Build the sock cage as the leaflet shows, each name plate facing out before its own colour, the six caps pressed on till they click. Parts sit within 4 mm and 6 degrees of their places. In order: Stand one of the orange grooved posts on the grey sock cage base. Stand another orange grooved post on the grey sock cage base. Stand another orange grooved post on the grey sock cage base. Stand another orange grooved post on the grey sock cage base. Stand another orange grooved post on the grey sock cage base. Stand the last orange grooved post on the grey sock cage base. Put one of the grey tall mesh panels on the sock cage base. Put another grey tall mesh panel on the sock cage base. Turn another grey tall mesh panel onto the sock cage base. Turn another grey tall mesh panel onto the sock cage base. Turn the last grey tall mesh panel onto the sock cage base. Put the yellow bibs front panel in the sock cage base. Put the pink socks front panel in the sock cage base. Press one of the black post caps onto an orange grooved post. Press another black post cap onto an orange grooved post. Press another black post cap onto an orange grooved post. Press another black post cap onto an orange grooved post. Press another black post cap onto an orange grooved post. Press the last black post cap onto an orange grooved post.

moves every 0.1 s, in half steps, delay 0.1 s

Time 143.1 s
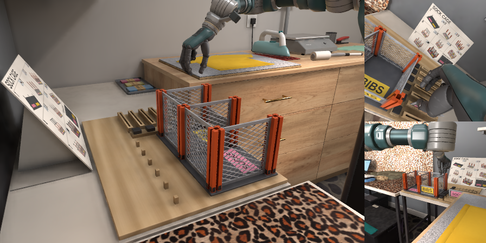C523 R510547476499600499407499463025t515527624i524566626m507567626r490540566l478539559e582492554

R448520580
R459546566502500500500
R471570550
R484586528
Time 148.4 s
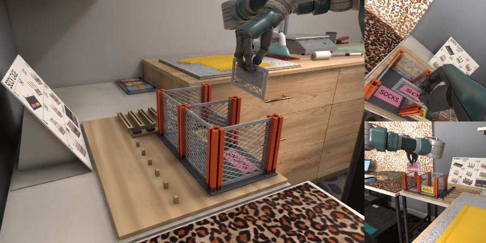C523 R547534412491600502408493462000t515539623i524551625m506552625r490543556l478542551e551506497

R515522478
R509516489
hold
hold
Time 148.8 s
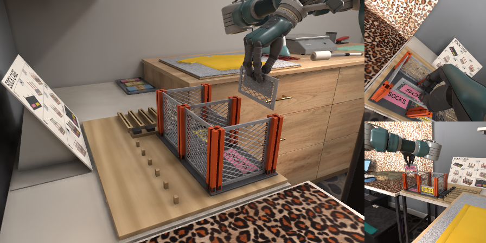C523 R549538408492600502408493462000t515539623i524551625m506552625r490543556l478542551e551508494

hold
R502500500500498502500
R498504498500496502500
R498508498500496500500
R500508498
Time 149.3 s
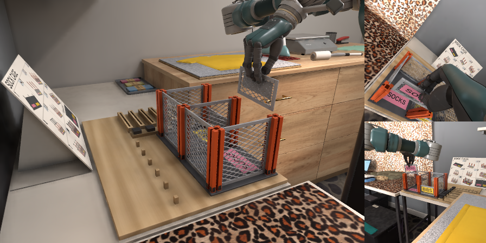C523 R548539408491600502409492460000t515539623i524551625m506552625r490543556l478542551e552508495

R502510498i493477487m498478485
R504508497
R505504493
R505504493
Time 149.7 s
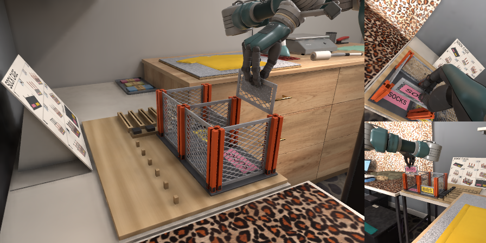C523 R548541407491600502409493460000t515539623i524551625m506552625r490543556l478542551e552509495

R504508497e499498504
R502510502
R502508502
hold
